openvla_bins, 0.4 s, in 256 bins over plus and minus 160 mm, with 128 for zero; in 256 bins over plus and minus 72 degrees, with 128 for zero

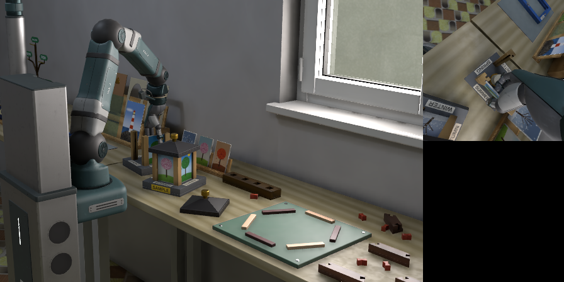R -182 4 2261, 37 90 -23, -50 41 76, 8, tips 16 45 123, 23 67 97, 5 70 104. Base. Camera 710, 1 -96 -26

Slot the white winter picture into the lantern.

132 86 123 128 138 130 21 128 128 128 128 128 128 128 128 128 128 128 128
